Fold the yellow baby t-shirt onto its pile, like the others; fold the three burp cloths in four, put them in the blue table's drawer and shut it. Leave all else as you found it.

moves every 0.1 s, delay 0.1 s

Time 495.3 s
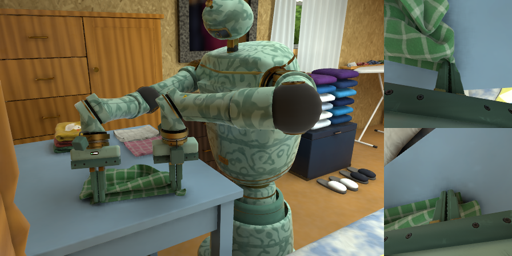C517 R440594405506594467402500483002e460548491 L488592418500600500598500520003e543528374

hold
hold
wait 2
R499497501 L500495500
R499491502 L500490501
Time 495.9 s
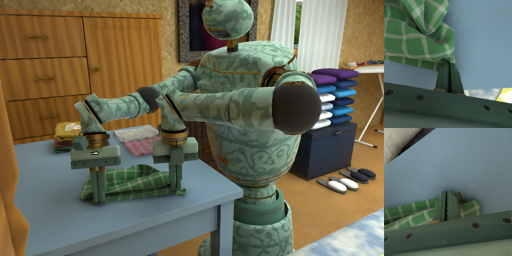C517 R440593405507594467402501483002e460548492 L488592418500600500598500520003e543528374

R499481503500501501500 L500483501500501500500
R499474505 L499478502500502500500
R499471506501502501500 L499475503500503499500
R498472507502503501500 L498474504500503499500
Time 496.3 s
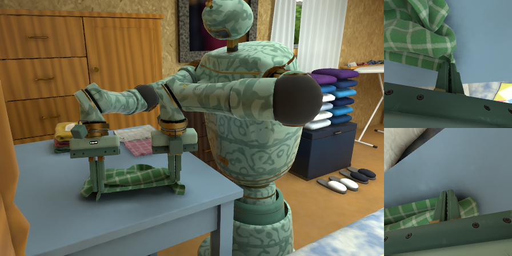C517 R440584407505594467401500484002e458546493 L487584419500600500599500517003e543523374

R497473508502503501500 L498473504500503500500
R497472510501503501500 L499472504500503500500
R497473510501503500500 L499473503500503500500
R497473511501504500500 L499473502500504500500
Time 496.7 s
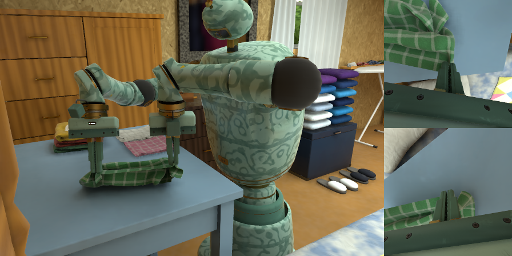C517 R438573410503595468401500489002e455542495 L486572420500600500599500512003e543516376

R497474511502505500500 L499474501500505500500
R497474512502506501500 L499474500499506500500
R498475513501507500500 L499475500499508501500
R497475515501508500500 L499475499499509502500
